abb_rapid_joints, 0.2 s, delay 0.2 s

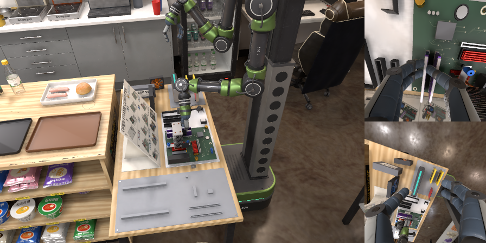R joints 27 -2 142 32 -109 148, 391 -316 345, 0 0 -100, -91 -41 0, 65, tips 0 -42 145, 12 40 146, -12 40 146. L joints -19 -8 97 -36 -101 -73, 389 177 59, 1 -3 -100, -2 100 -3, 1, tips 0 9 145, 12 -9 147, -12 -9 146. Torso joints 767. Base. Camera 493 1291 1068, -6 -75 -65, -99 11 -4
T_ROB_R: MoveAbsJ [26.9,-1.8,141.9,31.9,-109.0,148.2], vmax, fine, tool0;
T_ROB_R: g_MoveTo 65.2;
T_ROB_R: Set_thumb [0.0,-41.9,145.4];
T_ROB_R: Set_index [11.5,40.4,146.5];
T_ROB_R: Set_middle [-11.5,40.4,146.5];
T_ROB_L: MoveAbsJ [-19.2,-8.2,97.1,-36.2,-101.1,-72.7], vmax, fine, tool0;
T_ROB_L: g_MoveTo 0.5;
T_ROB_L: Set_thumb [0.0,8.8,144.8];
T_ROB_L: Set_index [11.5,-8.7,146.7];
T_ROB_L: Set_middle [-11.5,-8.9,146.4];
Set_torso [767.3];
Set_base [0.0,0.0,0.0];

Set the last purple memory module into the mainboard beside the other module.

T_ROB_R: g_MoveTo 65.4;
T_ROB_R: Set_thumb [0.0,-42.4,145.1];
T_ROB_R: Set_index [11.5,40.7,146.5];
T_ROB_R: Set_middle [-11.5,40.7,146.5];
T_ROB_L: g_MoveTo 7.1;
T_ROB_L: Set_thumb [0.0,12.7,144.8];
T_ROB_L: Set_index [11.5,-12.7,146.8];
T_ROB_L: Set_middle [-11.5,-12.9,146.3];
Set_base [-0.2,-0.1,0.0];
